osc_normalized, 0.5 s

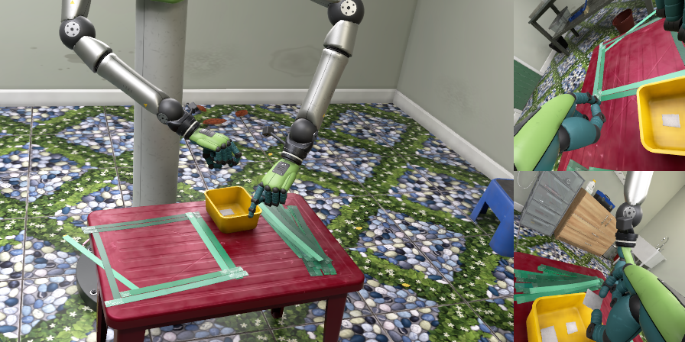R 221 303 633, 1 39 -92, 4 92 39, 11, tips 18 29 107, 18 64 108, 6 45 63, -10 43 56, -22 41 51. L 294 451 590, -1 1 -100, -94 35 1, 0, tips 33 -78 94, 29 -109 122, 5 -41 64, -10 -38 59, -22 -37 55. Camera 1604 680 1397, -87 -18 -47, -26 96 11

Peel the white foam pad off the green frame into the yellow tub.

[0.062, 0.029, 0.014, 0.089, -0.008, 0.000, 1.00, -0.004, -0.044, 0.025, -0.010, 0.044, 0.025, 0.000, 0.000, 0.000, 0.000, 0.000, 0.000, 0.000, 0.000, 0.000, 0.000, 0.000, 0.000, 0.000, 0.000, 0.000, 1.00, 0.000, 0.000, 0.000, 0.000, 0.000, 0.000, 0.000, 0.000, 0.000, 0.000, 0.000, 0.000, 0.000, 0.000, 0.000]
